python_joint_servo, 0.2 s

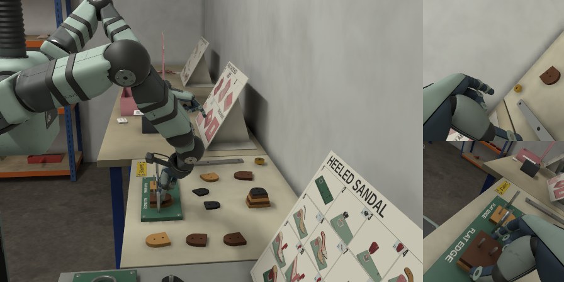R joints 115 17 26 99 -7 -37 -78, 401 -56 33, -35 -1 -93, 1 100 -2, 34, tips 13 7 104, 12 69 105, 5 38 53, -8 36 47. L joints 146 39 23 132 30 39 -19, 511 230 165, 33 1 -94, -94 -1 -33, 49, tips 13 2 104, 13 -81 105, 5 -36 62, -8 -34 55. Torso joints 691. Base. Camera 392 -1196 553, 12 94 -31, 99 -13 1
right.servo_j([2.011, 0.304, 0.457, 1.732, -0.130, -0.650, -1.353])
right.gripper.move(0.034)
right.move_thumb(0.013, 0.007, 0.104)
right.move_index(0.012, 0.069, 0.105)
right.move_middle(0.005, 0.038, 0.053)
right.move_ring(-0.008, 0.036, 0.047)
left.servo_j([2.556, 0.677, 0.401, 2.308, 0.532, 0.676, -0.331])
left.gripper.move(0.049)
left.move_thumb(0.013, 0.002, 0.104)
left.move_index(0.013, -0.081, 0.105)
left.move_middle(0.005, -0.036, 0.062)
left.move_ring(-0.008, -0.034, 0.055)
torso.move(0.691)
base.move(0.000, 0.000, 0.000)

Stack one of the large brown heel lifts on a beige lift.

right.servo_j([2.013, 0.302, 0.458, 1.734, -0.128, -0.650, -1.351])
right.gripper.move(0.032)
right.move_thumb(0.013, 0.006, 0.104)
right.move_index(0.012, 0.070, 0.105)
right.move_middle(0.005, 0.037, 0.054)
right.move_ring(-0.008, 0.035, 0.047)
left.move_thumb(0.013, 0.003, 0.105)
